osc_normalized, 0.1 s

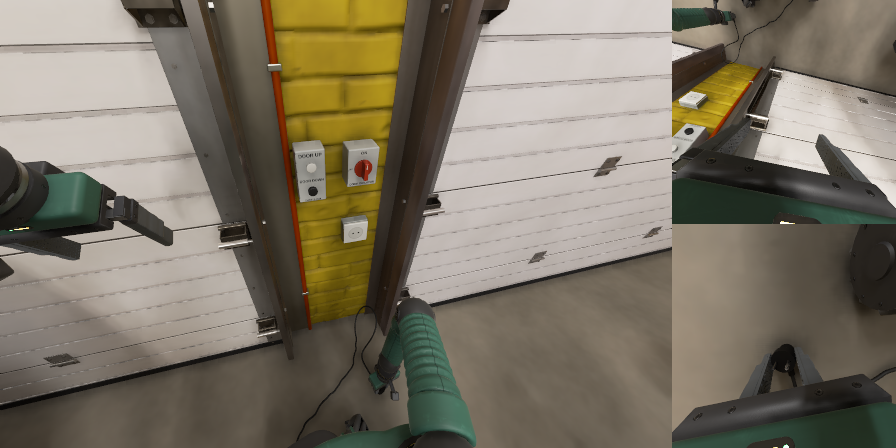R 322 -365 33, 0 0 -100, 4 100 0, 37. L 479 109 942, 48 -13 -87, 26 97 0, 110. Base. Head -29 40. Camera 107 -42 1194, 67 -36 -65, -48 -88 0

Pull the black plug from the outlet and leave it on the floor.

[0.002, -0.002, -0.004, 0.000, 0.000, 0.000, 1.00, 0.000, 0.000, 0.000, 0.000, 0.000, 0.000, -1.00, 0.000, 0.000, 0.000, 0.000, 0.000]
